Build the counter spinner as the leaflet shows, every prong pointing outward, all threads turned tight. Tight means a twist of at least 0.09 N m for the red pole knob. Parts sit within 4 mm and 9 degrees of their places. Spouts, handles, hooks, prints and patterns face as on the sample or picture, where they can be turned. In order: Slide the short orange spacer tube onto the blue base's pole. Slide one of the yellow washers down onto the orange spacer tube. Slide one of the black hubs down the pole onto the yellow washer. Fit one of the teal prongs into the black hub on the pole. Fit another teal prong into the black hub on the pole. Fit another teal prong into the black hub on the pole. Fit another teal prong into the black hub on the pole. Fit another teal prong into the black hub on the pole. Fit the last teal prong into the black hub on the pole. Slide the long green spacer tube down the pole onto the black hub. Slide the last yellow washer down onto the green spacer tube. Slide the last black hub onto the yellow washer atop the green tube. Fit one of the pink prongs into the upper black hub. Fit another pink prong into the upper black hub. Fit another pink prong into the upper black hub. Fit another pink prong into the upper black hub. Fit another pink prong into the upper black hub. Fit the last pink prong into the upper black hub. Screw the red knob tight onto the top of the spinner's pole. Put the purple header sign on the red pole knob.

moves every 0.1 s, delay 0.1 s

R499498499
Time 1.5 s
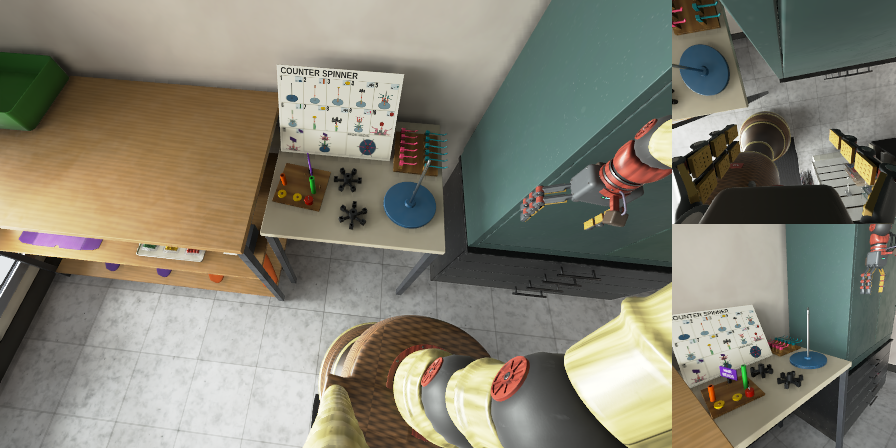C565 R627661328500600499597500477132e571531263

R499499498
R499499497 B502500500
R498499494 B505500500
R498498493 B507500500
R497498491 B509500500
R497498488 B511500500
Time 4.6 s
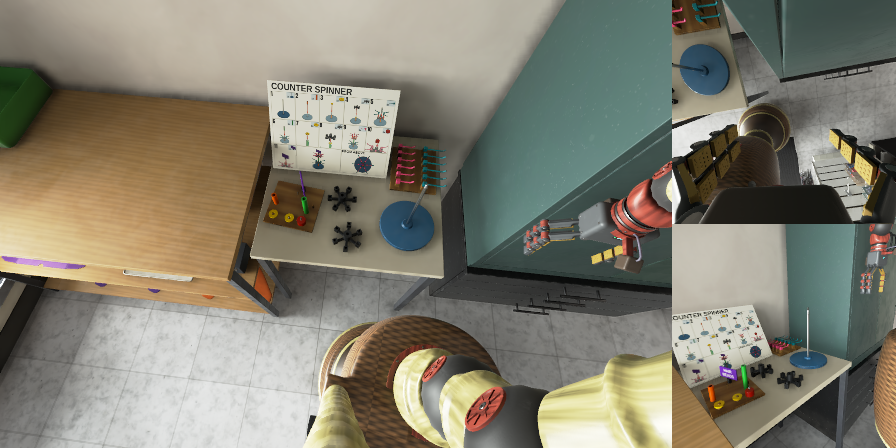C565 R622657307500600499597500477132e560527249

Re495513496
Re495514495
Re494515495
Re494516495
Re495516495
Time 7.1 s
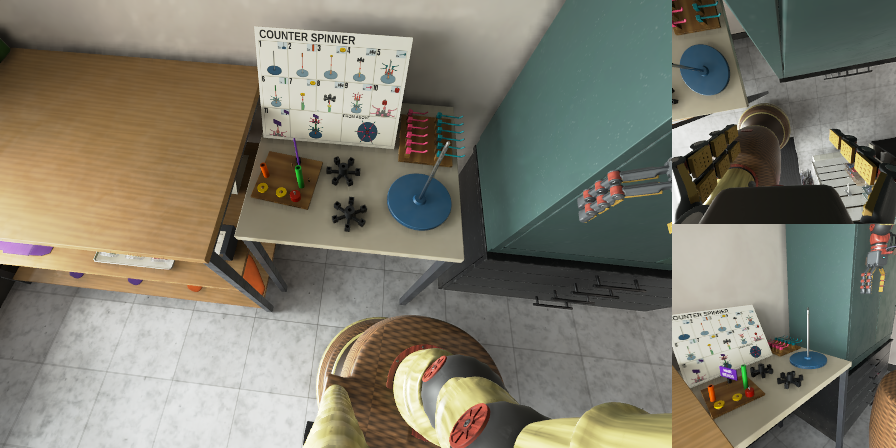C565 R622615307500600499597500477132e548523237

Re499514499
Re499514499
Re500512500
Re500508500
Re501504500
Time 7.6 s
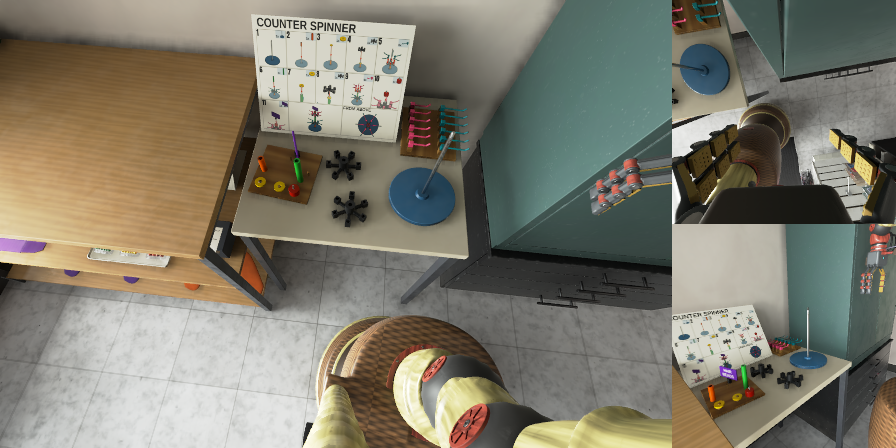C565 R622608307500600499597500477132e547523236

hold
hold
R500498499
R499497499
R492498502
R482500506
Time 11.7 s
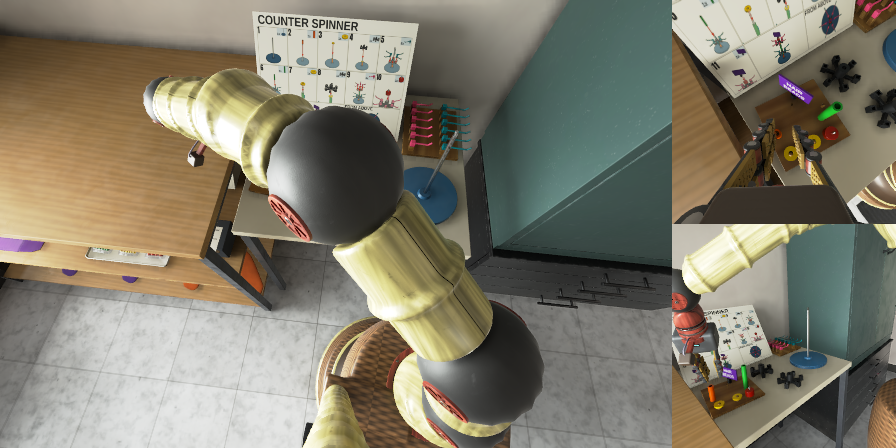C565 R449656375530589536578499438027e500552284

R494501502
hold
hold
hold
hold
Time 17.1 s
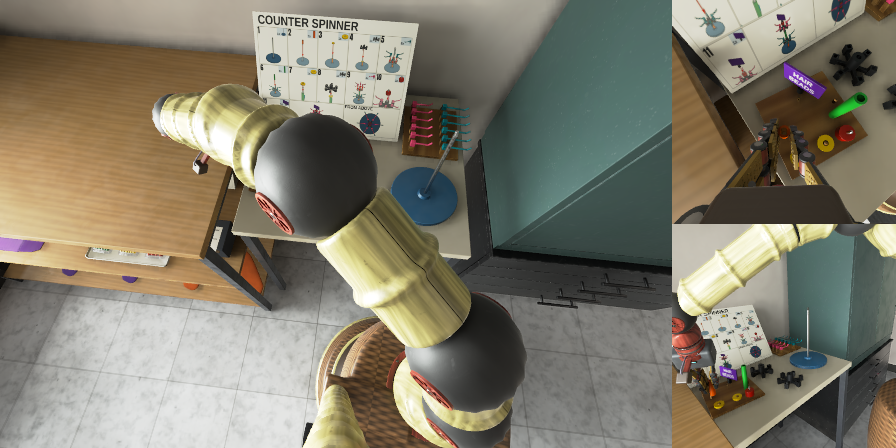C565 R449664377531588536578499437015e496556288

R535464493
R541467492
R544470491499499499500
R545472491
R546473490
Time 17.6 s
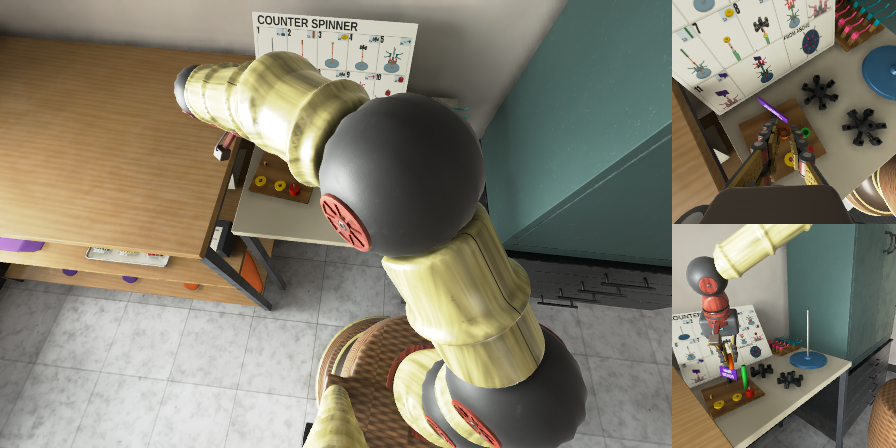C565 R469648374530588537579499438015e511543279

R547474490500500499500
R547474490500499499500
R547474490499499499500
R547475490
R548475490499500498500
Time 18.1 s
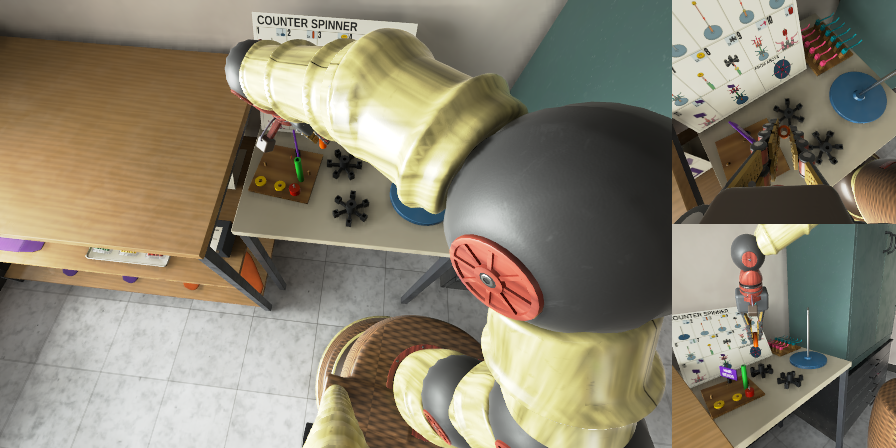C565 R493634369529588537580499440015e528533266

R548475490
R548475489500499499500
R548476489500499499500
R548476489
R547476490499500499500
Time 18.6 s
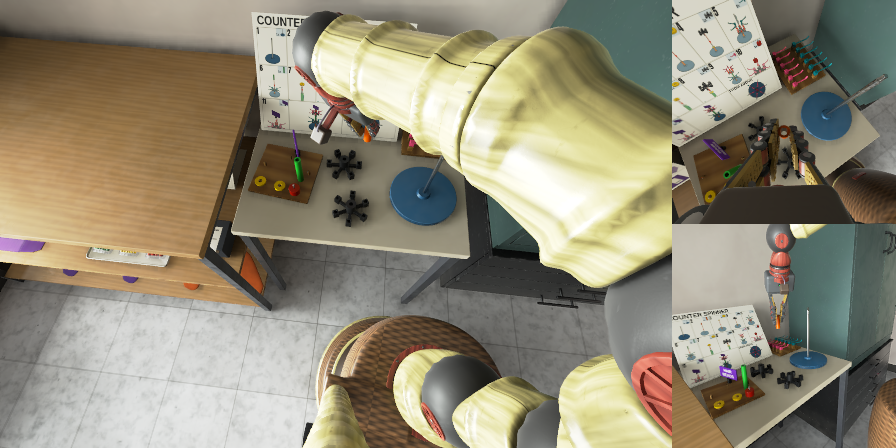C565 R518622364530588537581497441015e542527252

R547476490
R548476490499499498500
R548477489
R547477490
R544480491500500499500
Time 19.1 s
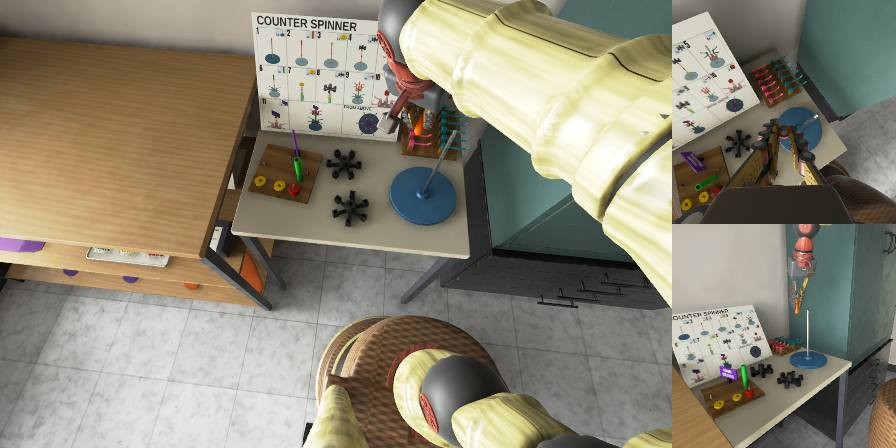C565 R543611359530588536582496443015e550526237

R536484492
R528489494
R517495496
R508499498
hold
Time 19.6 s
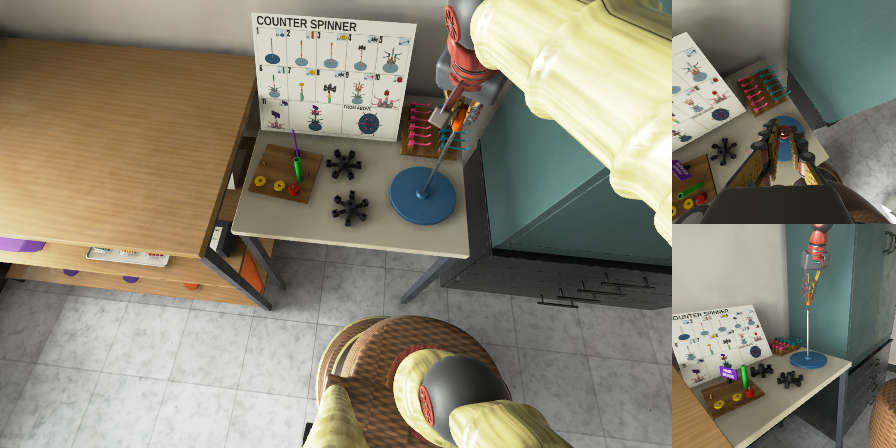C565 R558605357530588536582496443015e551525229

hold
R501498499
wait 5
R501499499
R501500499
R501502499501500501500
R501504499502500501500
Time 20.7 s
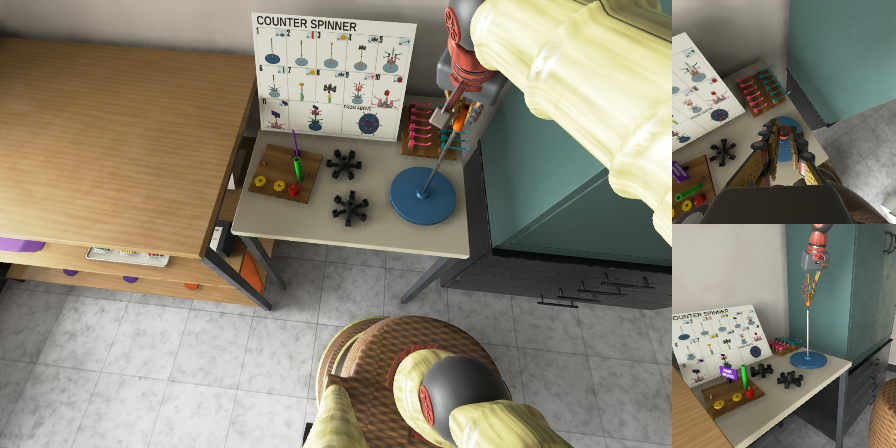C565 R558606357530588536582495443015e551525230

R501505498
R501506498
R501506499
R501507499
R501509499
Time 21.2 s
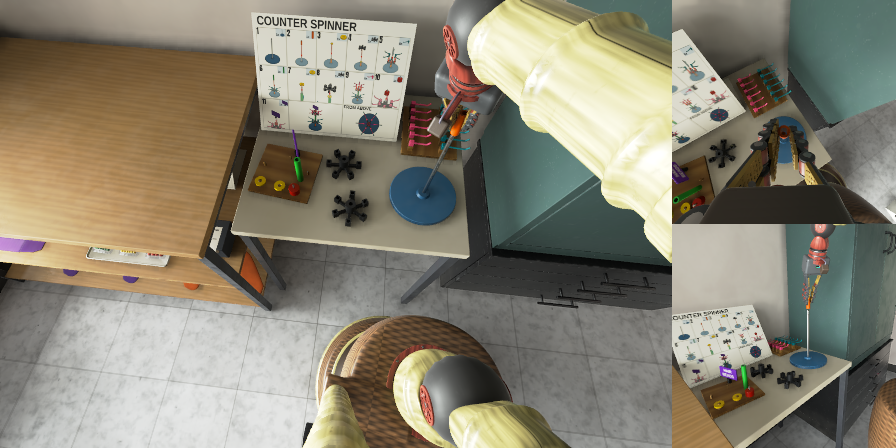C565 R558609357530588537582497443015e551526229

R500511499
R501516498
R501521499
R501527499
R501531498
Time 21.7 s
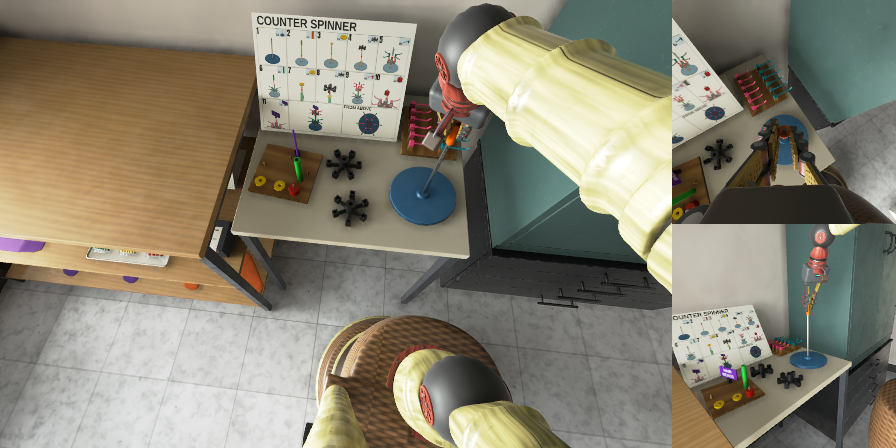C565 R558618357530588537582497442015e550526231

R501534498
R501535498
R501536499
R501536499
R501537499
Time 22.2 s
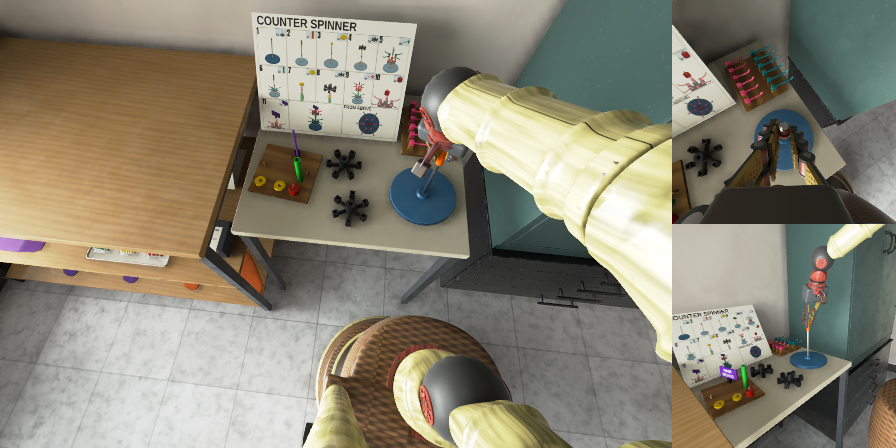C565 R559637357530588537582497442015e549528238

R500536499
R500535499
R501534498
R501531498
R501526499
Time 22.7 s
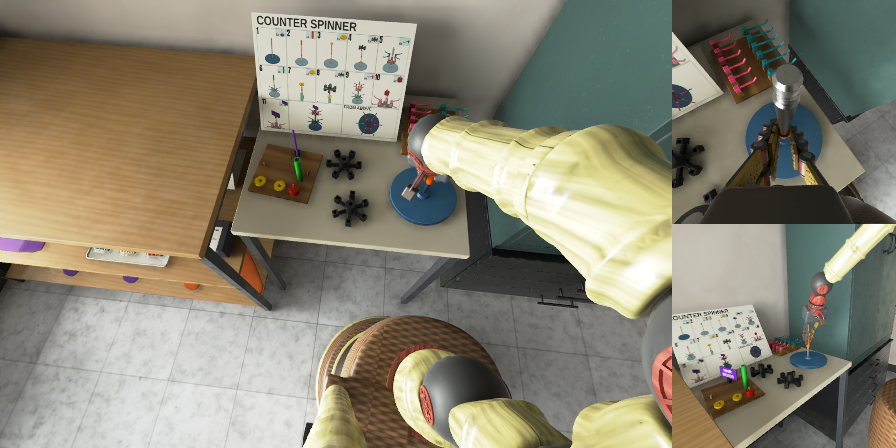C565 R559657357530588537582497443015e548532249

R500519499
R500512499
R501506499
hold
R501499499
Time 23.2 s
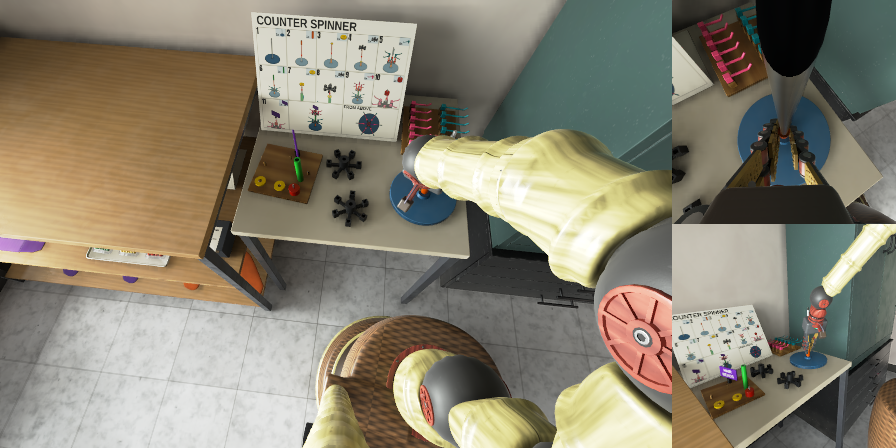C565 R559667357530588537582497443015e547535254

hold
hold
R500498499500500500512
hold
hold
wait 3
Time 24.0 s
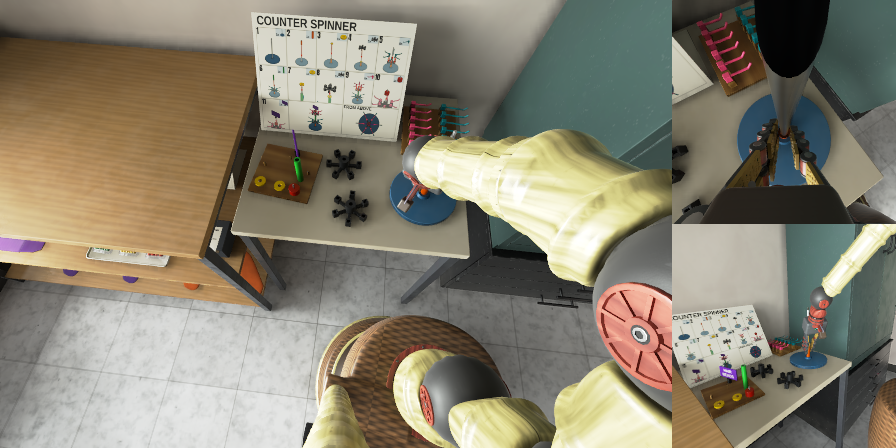C565 R558667357530588537582497443020e547535255

hold
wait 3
R501497498
R499496497
R495493492
R490491485
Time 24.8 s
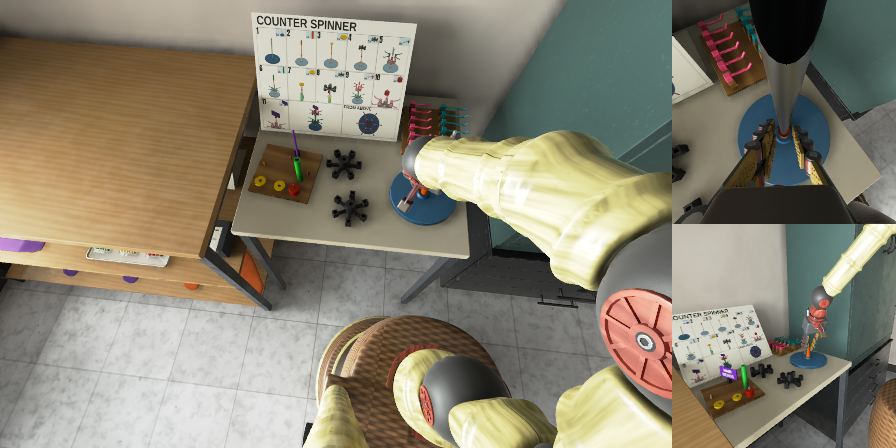C565 R558667356530588537582497443027e547535254

R480491477
R471492471500500500513
R462494470
R456495472
R451496479
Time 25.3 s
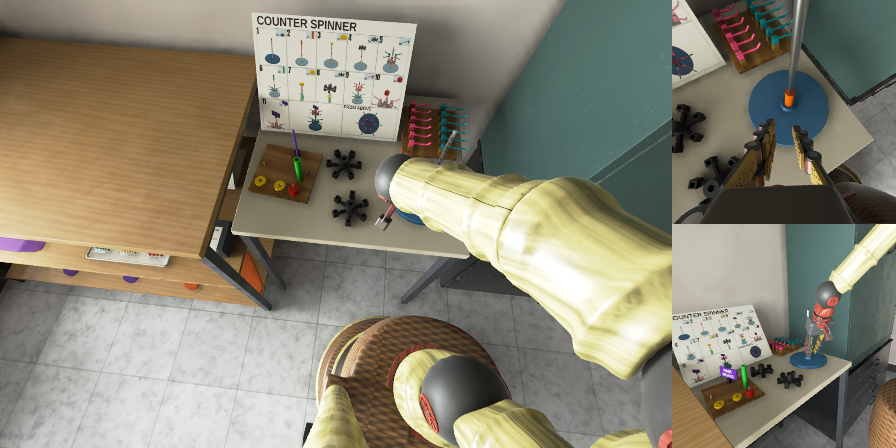C565 R543663343530587538582497443027e548534243

R449497485
R447498493499499501500
R446498499499499502500
R446499505498499503500
R447500510498498502500
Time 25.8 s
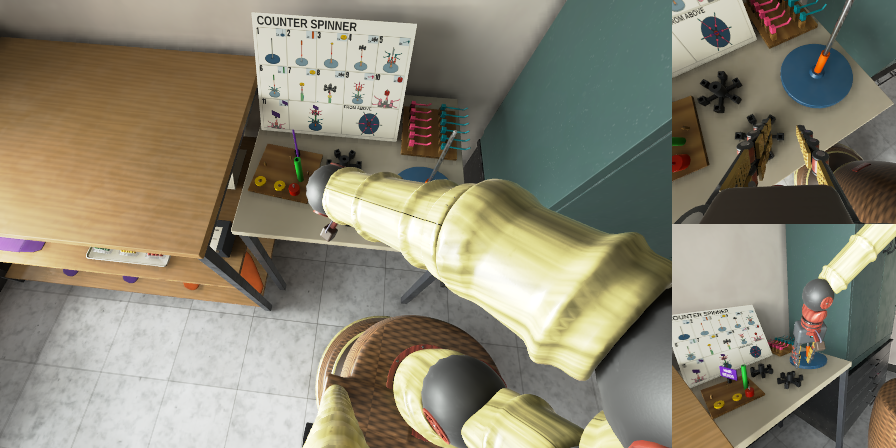C565 R516661339530588538582497443040e544534246

R448501515499498502500
R449501518
R451500520499498502500
R451501522
R452502523500498502500
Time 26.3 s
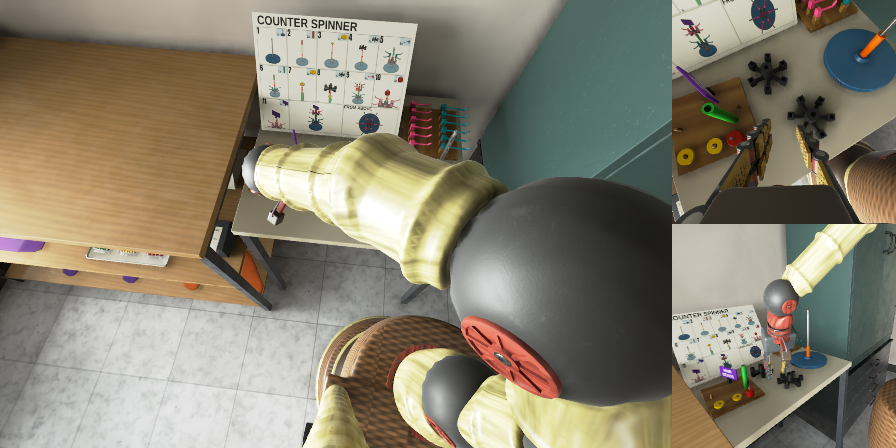C565 R489662347527589536584497445040e530538260

R451503524500498503500
R452502524
R453502523500498502500
R453503521
R456503519500499502500
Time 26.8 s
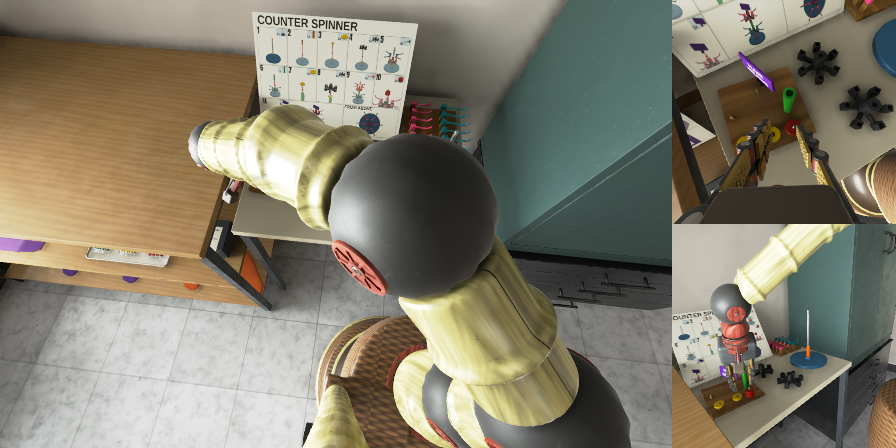C565 R463665360524590536585498447040e513545273

R463504514
R473503509501499501500
R484501504
R493500501
hold
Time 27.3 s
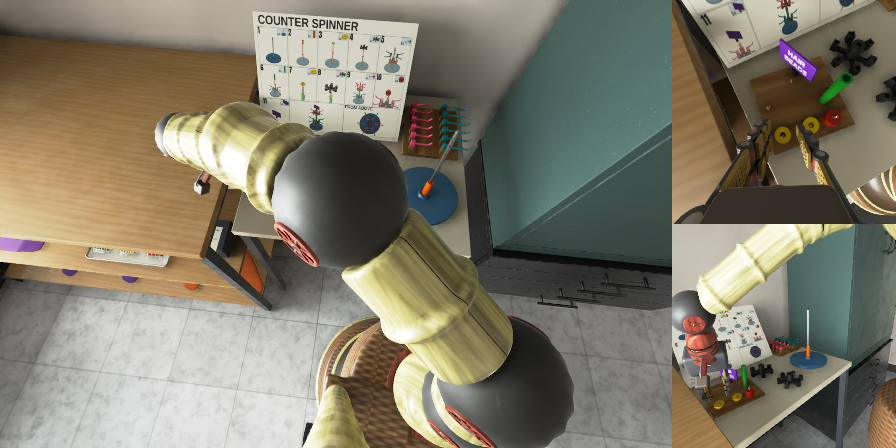C565 R447667365523590536585499448040e502553280

hold
hold
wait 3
R501499499
R501501499
R500506499
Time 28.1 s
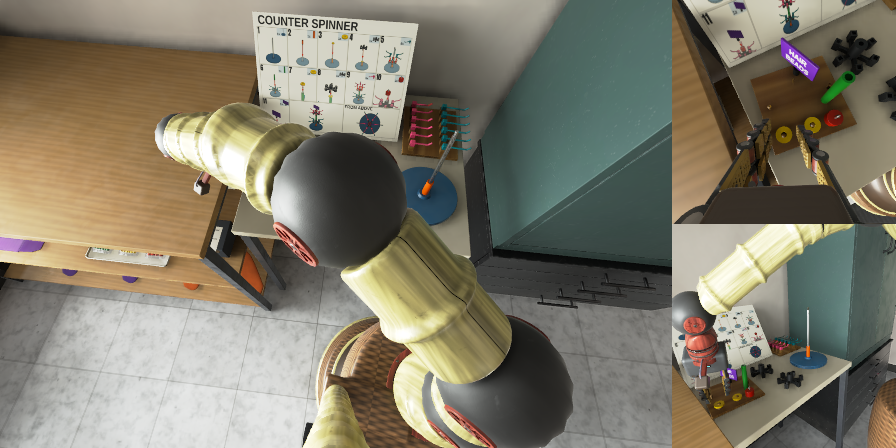C565 R447667366523590537586499448040e501553280

R500510499
R500511499
R501509499
R501506499
R501503499
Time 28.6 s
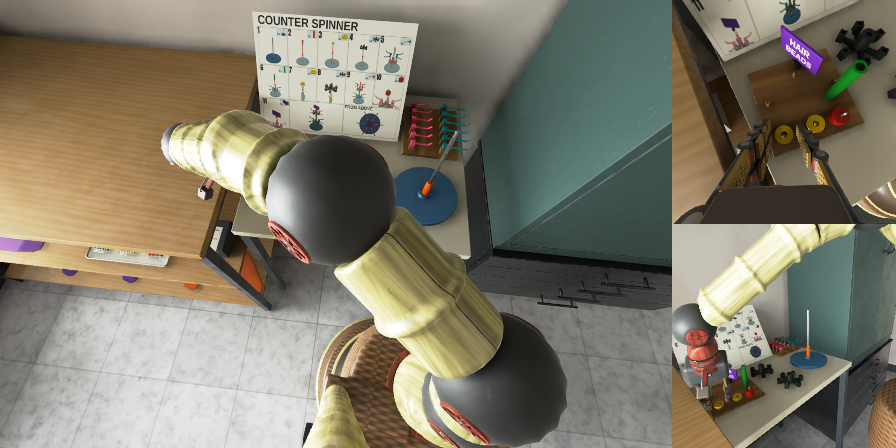C565 R447673365523590537586499448040e500555281

hold
hold
R500498499500500500460
hold
hold
R501498499
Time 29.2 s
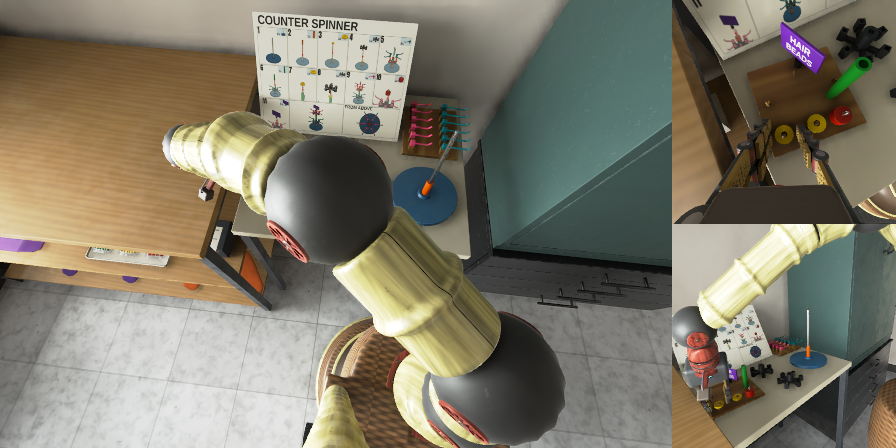C565 R447674366523590536586499448040e499556282

hold
hold
hold
hold
hold
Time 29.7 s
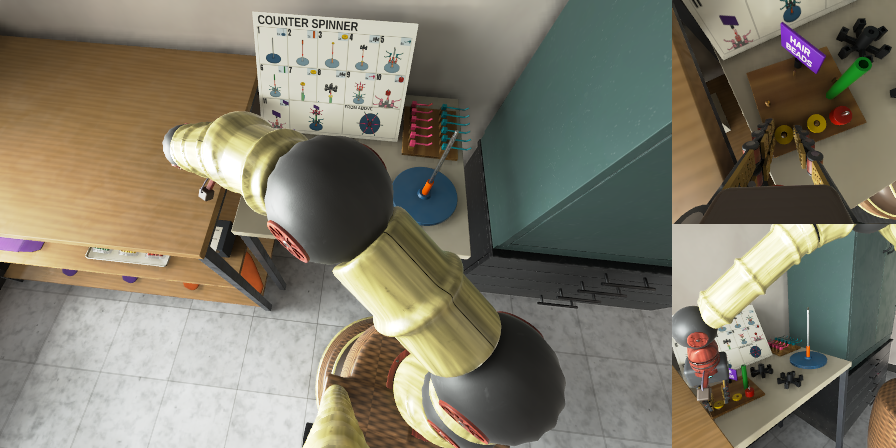C565 R447674366523590536586499448030e499556282

hold
R501496499
R501493499
R502486498
R505478498
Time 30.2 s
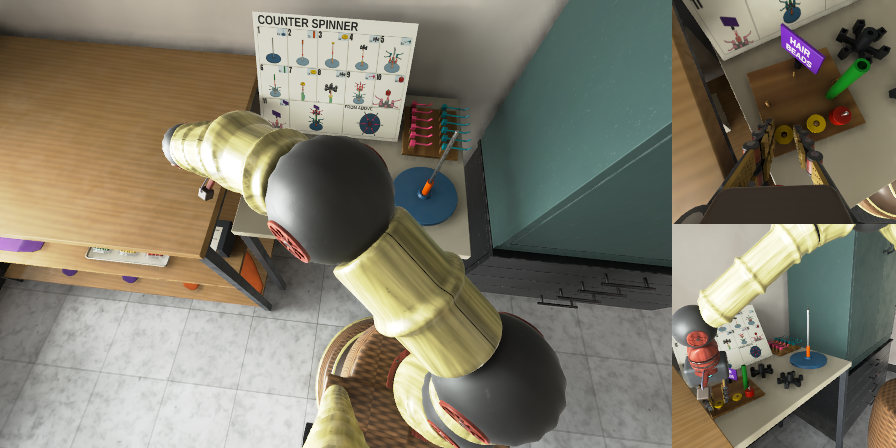C565 R447673366523590536586499448029e500555281

R515470497
R526466496
R536465495499498500500
R541466494499496500500
R544468494500495500500
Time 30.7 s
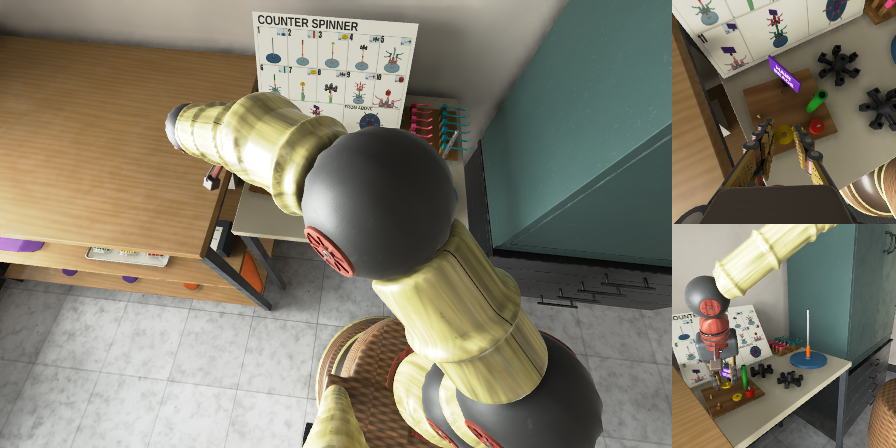C565 R457659364522590537586500450029e510546275

R545470495500495499500
R545471496500495499500
R545471496499494499500
R546471496499494499500
R547472496500494499500
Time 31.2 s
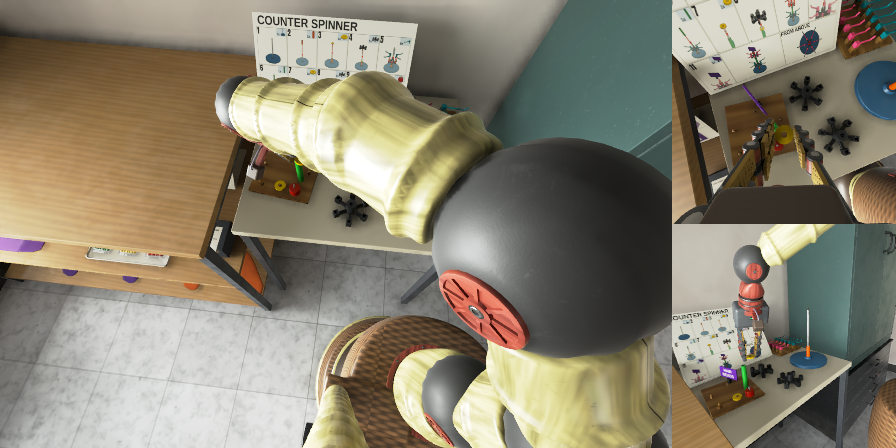C565 R480643362517591538591500459029e529535263

R547473496500494499500
R547473496500494499500
R547473497500494499500
R548474497500494499500
R548475497500494499500
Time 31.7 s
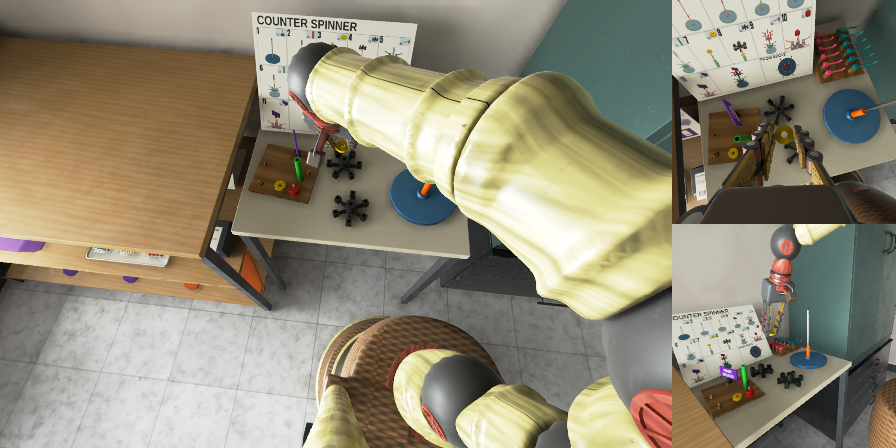C565 R505630361513591540596500471029e544530248

R548475496500494499500
R549476496500494499500
R549477496500494499500
R549479496500494499500
R550481496500494499500
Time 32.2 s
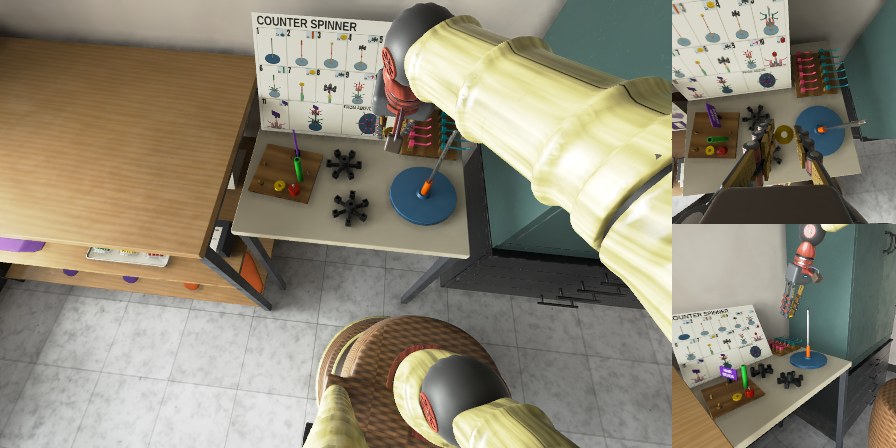C565 R531617360507591541598500482029e551528233

R549483495500495499500
R547486494500496499500
R539491495
R529496496500499499500
R516500497
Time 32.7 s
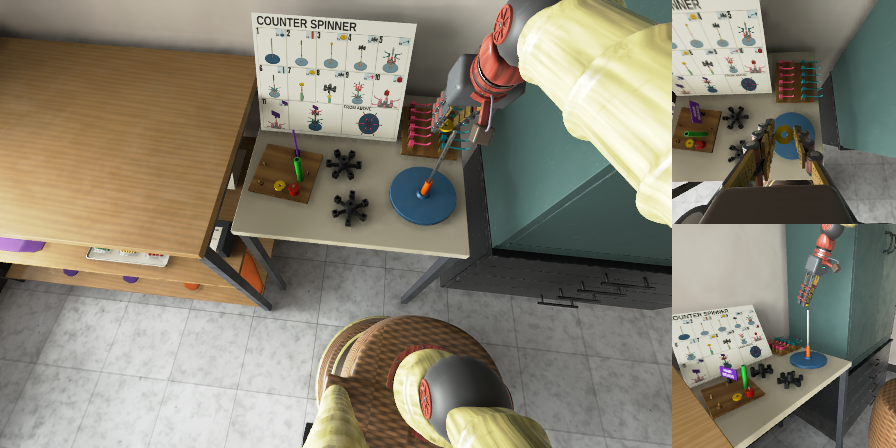C565 R555610358504591542600500491029e549527226

R507502498
hold
hold
hold
hold
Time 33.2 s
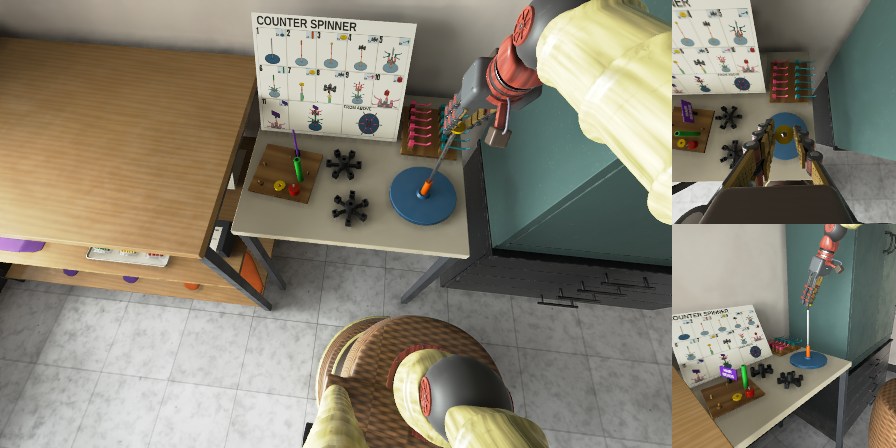C565 R559611357504591542600499492029e549527226

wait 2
R501499499
R501500499
R501502499
R500504499
R500506499
R501507499500500500500
R501507498
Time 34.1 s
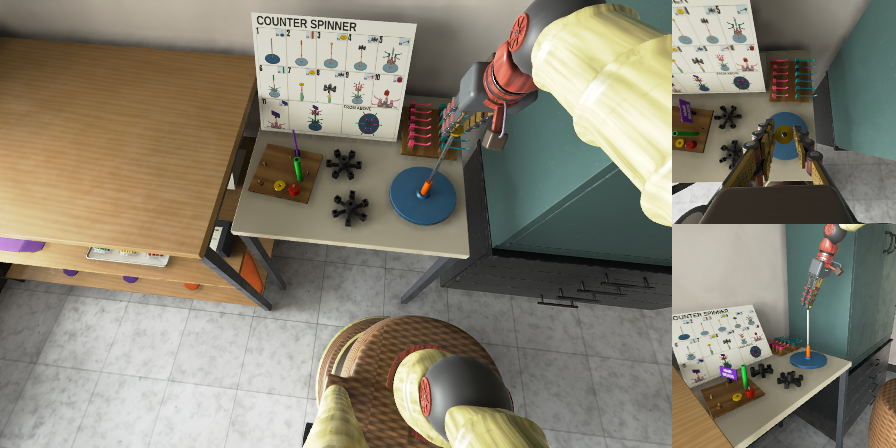C565 R559613358504591541600499492029e549528227

R501507498
R501509499
R501512499
R501519499
R500524499
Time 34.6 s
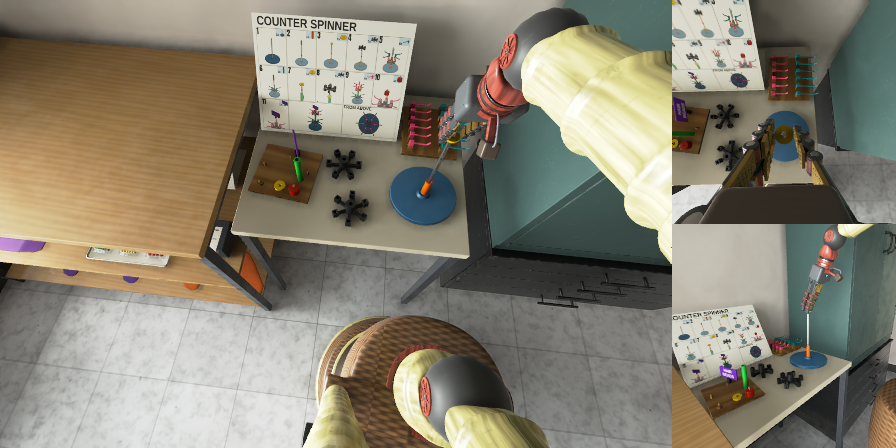C565 R559619358504591541600499492029e549528228

R500529499500500500500
R501534498
R501537498
R501536499
R501536499
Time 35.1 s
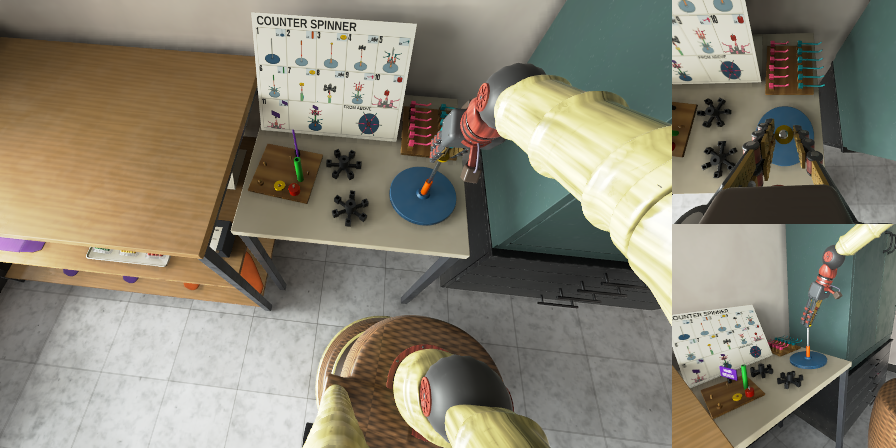C565 R559636357504591541600499492029e549529234

R501536499
R500533498
R500527498
R501520498
R501513499
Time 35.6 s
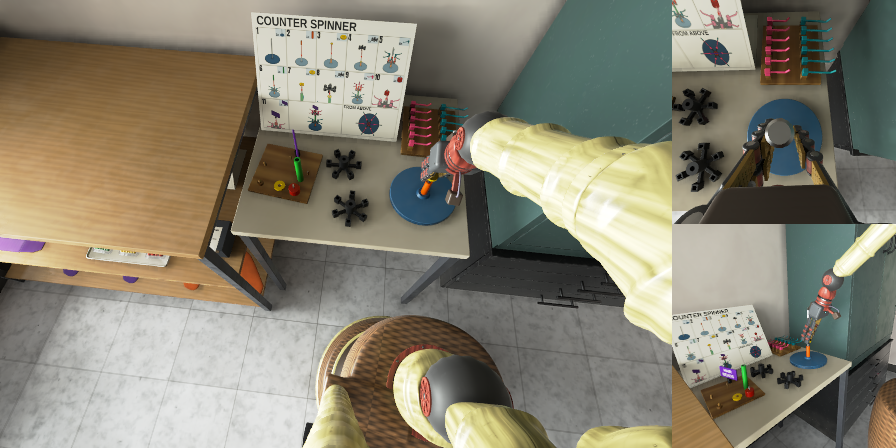C565 R559655357504591541600499492029e550531243

R500506499
R500502499
hold
hold
hold
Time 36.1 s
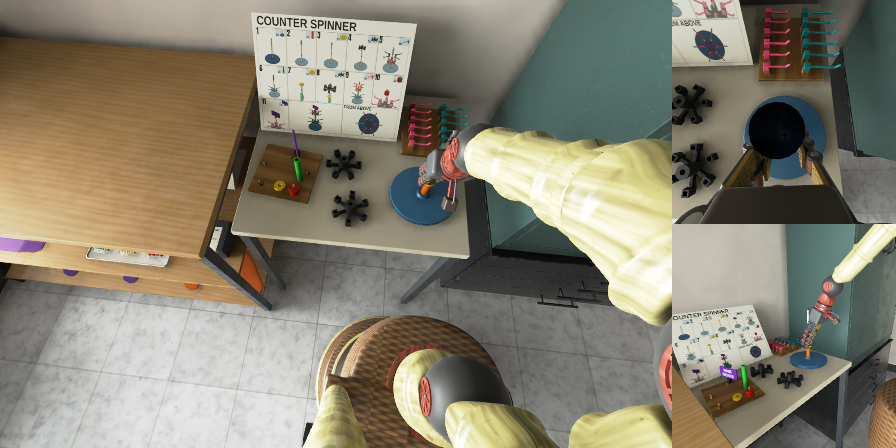C565 R559660357504591541600499492029e550532246

R501498499500500500510
hold
hold
hold
hold
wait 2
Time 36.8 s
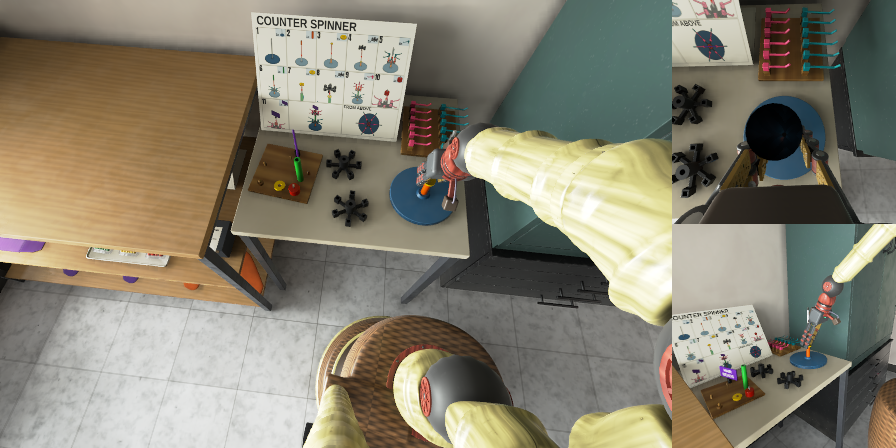C565 R559660357504591541600499492039e550532246

hold
R500497498
R500494496
R497489490
R492485484
R478487484501502500500
R465492490501503500497
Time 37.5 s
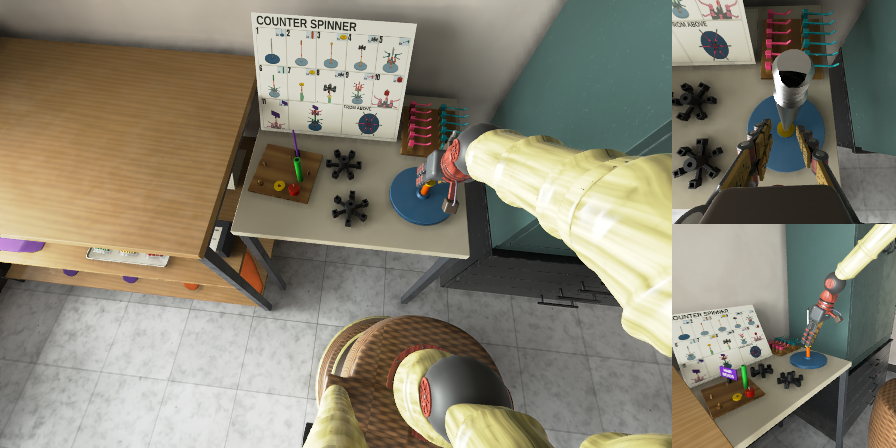C565 R557656353504591541600499492039e549531240

R456499504501504500500
R453504518501504501500
R453508527501504501500
R454508530501505501500
R456508531501505501500
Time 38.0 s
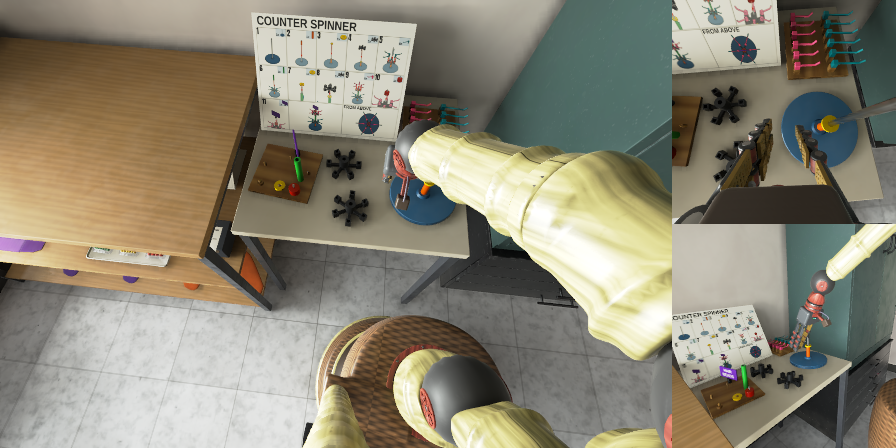C565 R535656358508590543599498484036e548533245

R457508532502504501500
R458508532
R460508531501501501500
R467507525
R475506518
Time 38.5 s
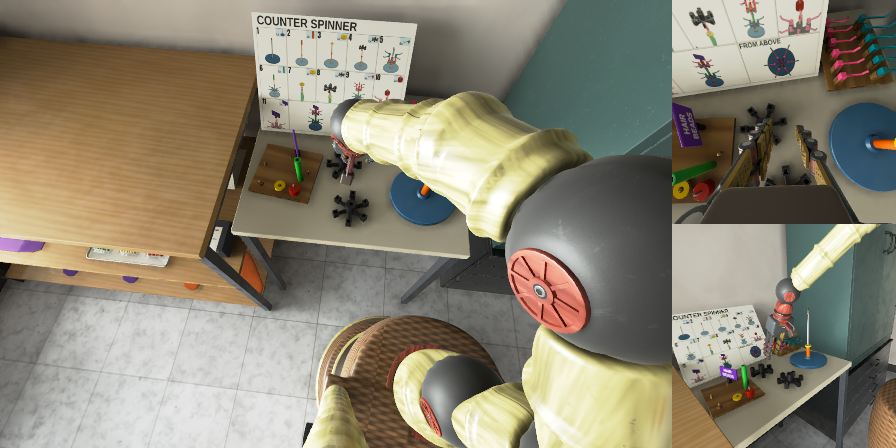C565 R512661375512589543597498478036e538539265

R486503510
R494501504
hold
hold
R501499499
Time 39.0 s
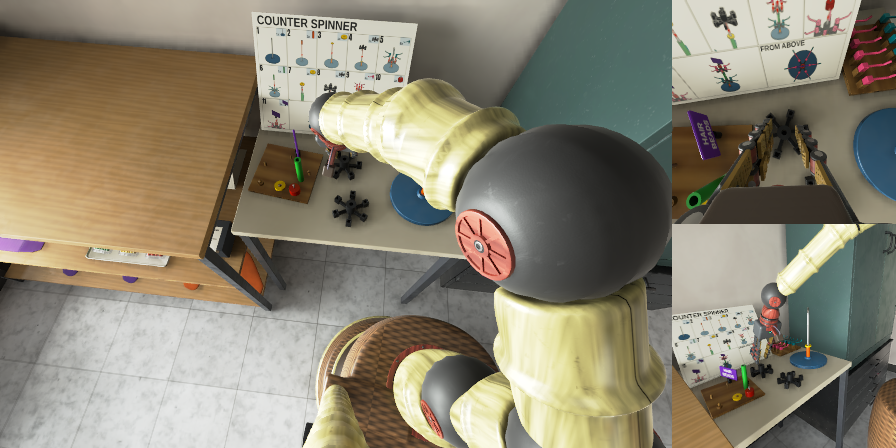C565 R505663380511589544597499478036e534542271

hold
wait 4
R501499499
R501501499
R501505499
R500509499
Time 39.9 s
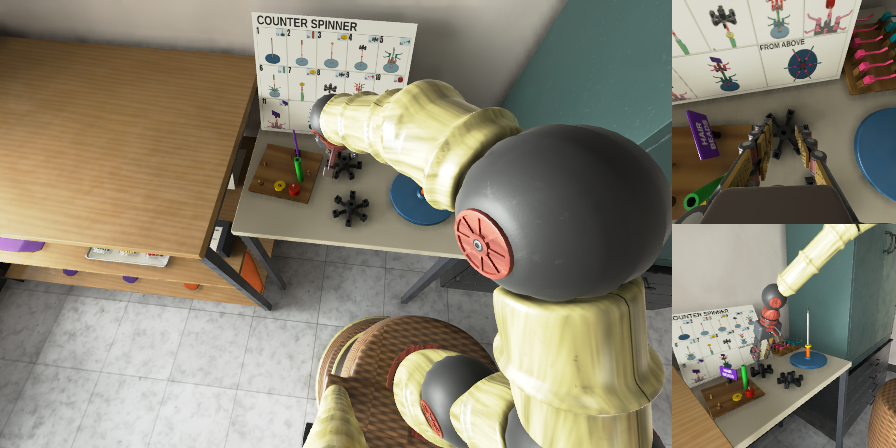C565 R505664380511589544597499478036e534542272

R500513499
R501515500
R501513500
R501509499
R500504498
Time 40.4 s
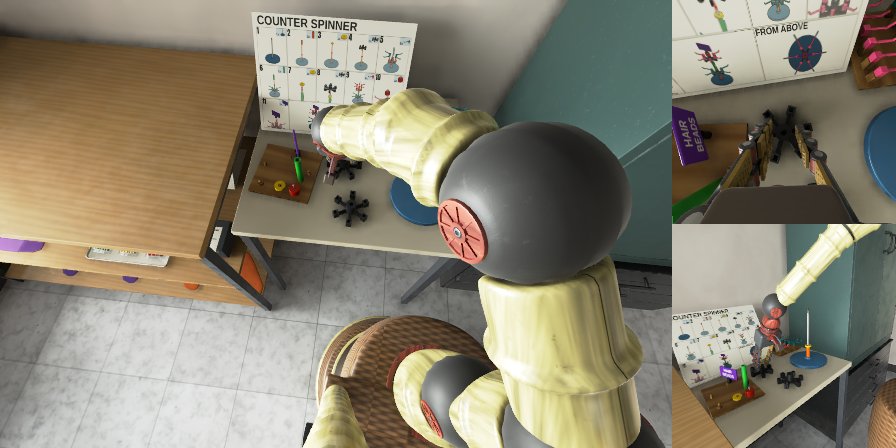C565 R505672380511589544597499478036e532545275

R500501498
hold
hold
R501498499500500500463
hold
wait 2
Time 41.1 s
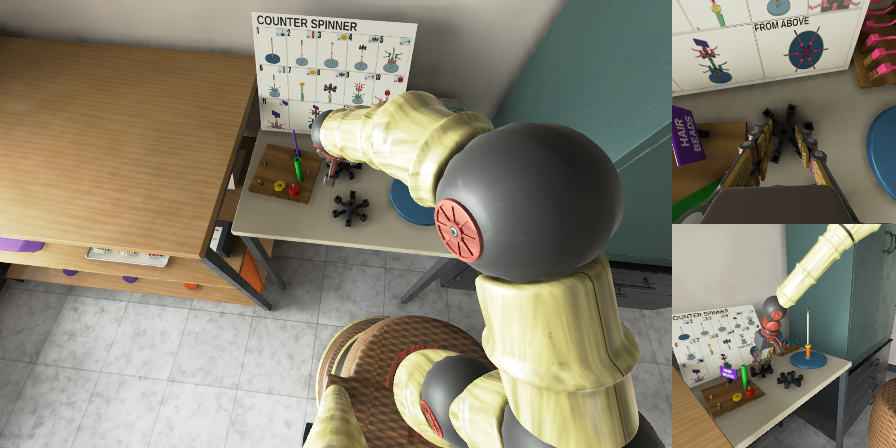C565 R505673380511589544598499478036e532546276

hold
hold
hold
hold
hold
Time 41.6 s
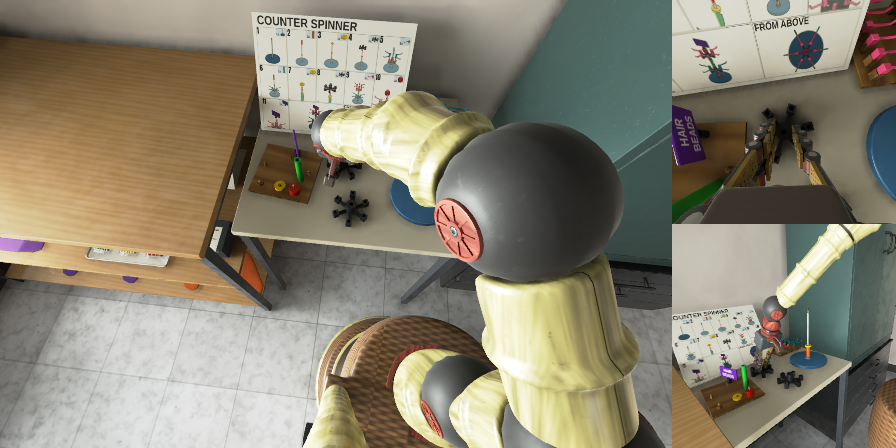C565 R505673380511589544598499478025e532546276

hold
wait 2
R501496499
R501493499
R502485499
R504476498
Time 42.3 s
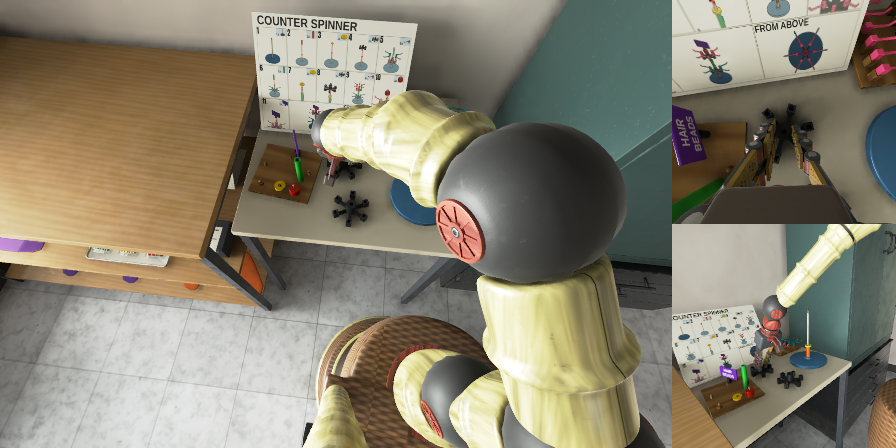C565 R505673380511589544598499478024e532545275

R512465495
R521459491
R527455489
R530455487500501500500
R532455487500502500500
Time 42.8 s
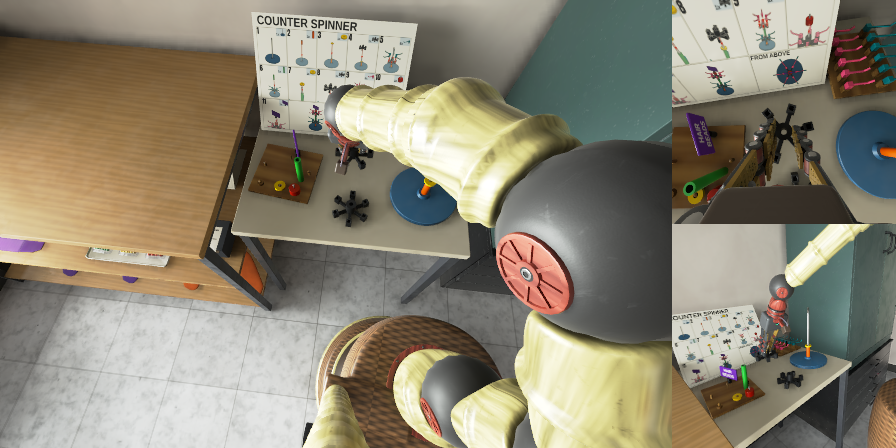C565 R513655378510589544598500478024e539537264

R533455487499502499500
R533456487499502499500
R533456487499502500500
R534456486500502500500
R534455486
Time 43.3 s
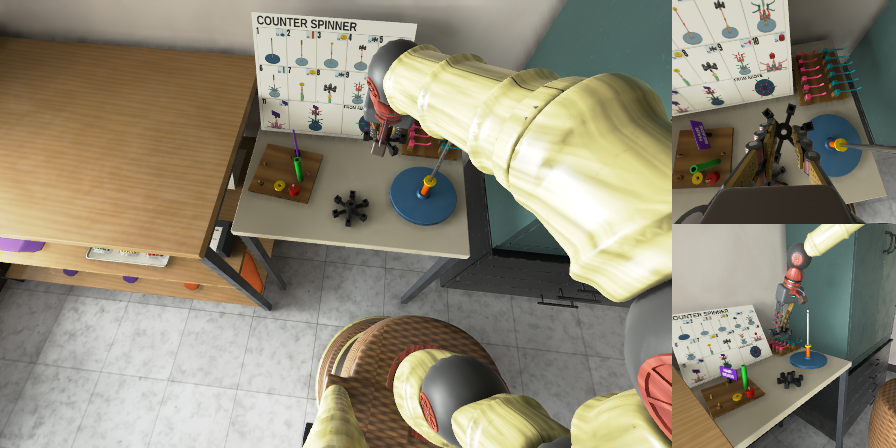C565 R530632371511589543597500475024e547531247

R534457485
R535458484
R537463481499501499500
R537470479
R532482479
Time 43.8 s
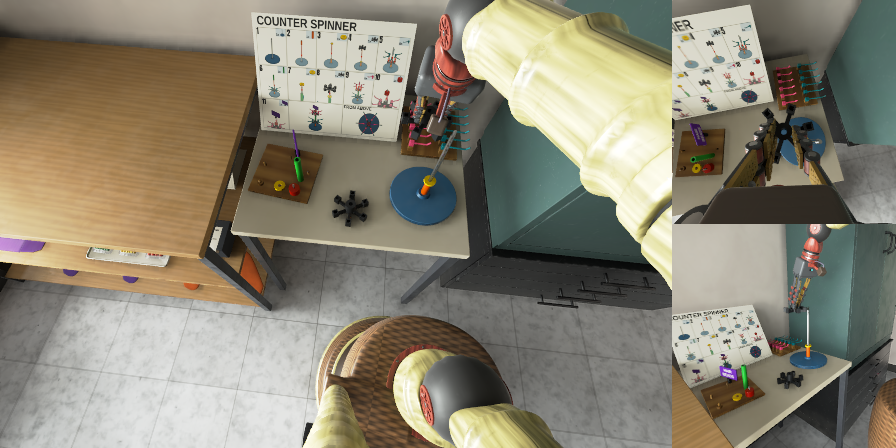C565 R548610363511589543597500474024e550528231

R526492482
R516499488
R508500495
R503500498
hold
